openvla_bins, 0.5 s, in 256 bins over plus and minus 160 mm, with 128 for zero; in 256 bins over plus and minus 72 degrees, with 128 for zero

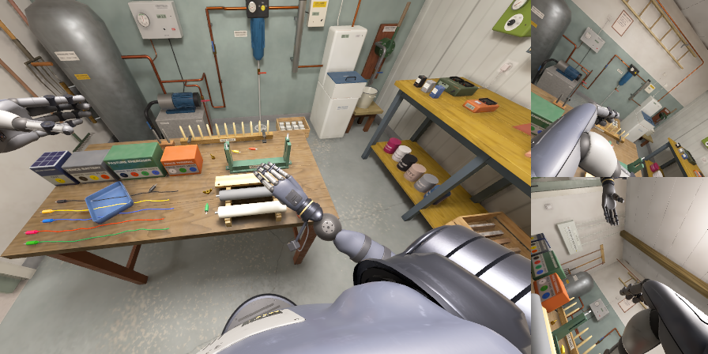R 10 19 585, -44 -35 83, -60 -58 -56, 96, tips 15 -12 123, 21 106 124, 4 106 125, -13 107 122, -28 104 102. L -368 -119 337, 89 -19 42, 43 67 -61, 96, tips 15 12 123, 21 -106 124, 4 -106 125, -13 -107 122, -28 -104 102. Base. Camera 666, 0 -64 -77

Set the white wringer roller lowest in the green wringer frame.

109 155 121 103 110 153 255 128 128 128 128 128 128 128 128 128 128 128 128 128 128 128 128 128 128 128 128 128 255 128 128 128 128 128 128 128 128 128 128 128 128 128 128 128 128 128 128
